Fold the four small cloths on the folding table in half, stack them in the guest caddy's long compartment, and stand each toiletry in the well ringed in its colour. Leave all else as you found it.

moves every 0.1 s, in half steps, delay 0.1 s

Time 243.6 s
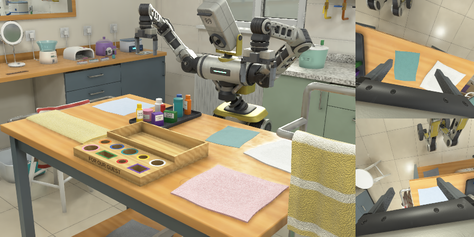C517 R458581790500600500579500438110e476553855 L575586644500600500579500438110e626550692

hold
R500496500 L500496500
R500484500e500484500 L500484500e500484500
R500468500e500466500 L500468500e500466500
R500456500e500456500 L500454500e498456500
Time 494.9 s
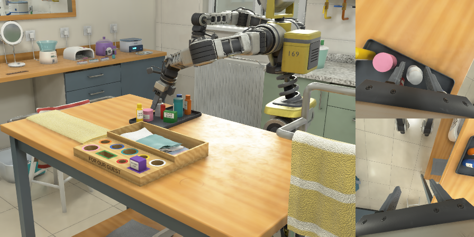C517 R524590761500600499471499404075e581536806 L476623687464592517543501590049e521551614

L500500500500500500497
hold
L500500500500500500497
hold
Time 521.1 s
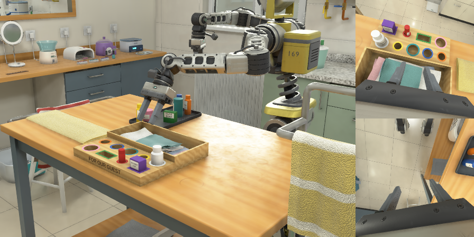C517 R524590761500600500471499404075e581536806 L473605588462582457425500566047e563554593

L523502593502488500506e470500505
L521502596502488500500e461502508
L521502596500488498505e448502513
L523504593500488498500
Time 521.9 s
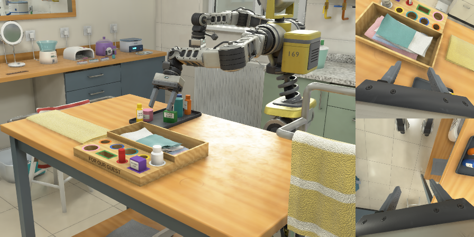C517 R524590761500600500471500404075e581536806 L483606629470582451414499551069e542552599

L519502586502488500500
L518504584501492498500
L517508580
L516520572500498500500
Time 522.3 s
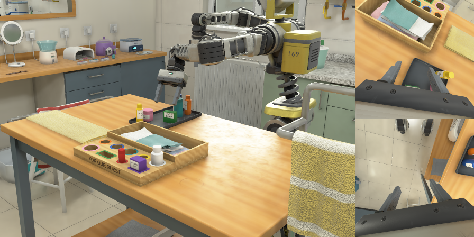C517 R524590761500600500471500404075e581536806 L488607649474582449410500544069e525549610

L513536561e449496552
L507554535e464500538
L503562514502500500500
L500548502
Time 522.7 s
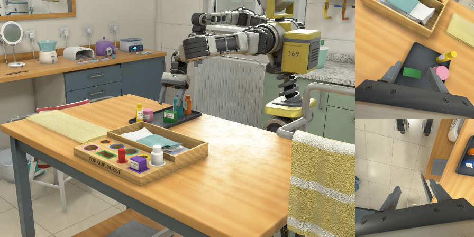C517 R524590761500600500471499404075e581536806 L490614662475582448410500543069e514549622

L500528500
L500514500
L500506500
L500502500
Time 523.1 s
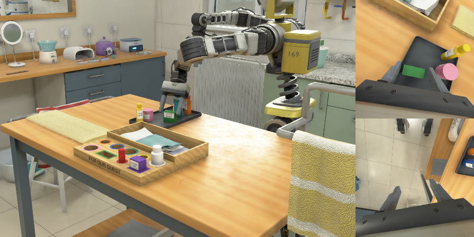C517 R524590761500600499471499404075e581536806 L490622662475582449410500543069e513550624

hold
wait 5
L500500500500500500497
hold
L502500500500500500497
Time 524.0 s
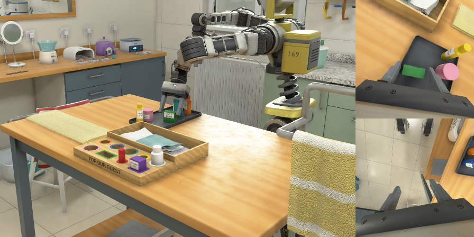C517 R524590761500600499471499404075e581536806 L490622662475582449410500543066e513550624

hold
L500500498500500500497
hold
L500500500500500500497
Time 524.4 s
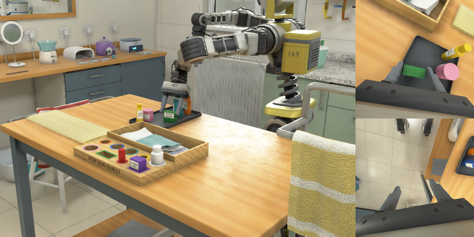C517 R524590761500600499471499404075e581536806 L491622662475582449410500543060e513550623

hold
L500500502500500500497
hold
L500500500500500500497
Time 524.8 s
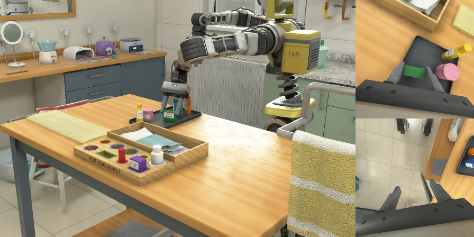C517 R524590761500600499471499404075e581536806 L491622662475582449410500543054e513551623

hold
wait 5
L500496500
L500488500
L500468500
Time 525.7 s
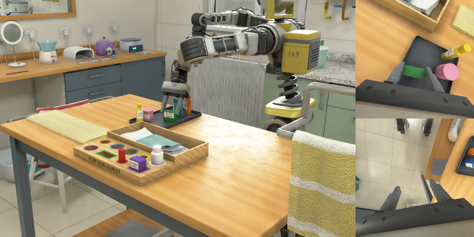C517 R524590761500600499471499404075e581536806 L491621662475582449410500543054e513550623

L500448500
L499438496
L496438491
L487450472500502500500
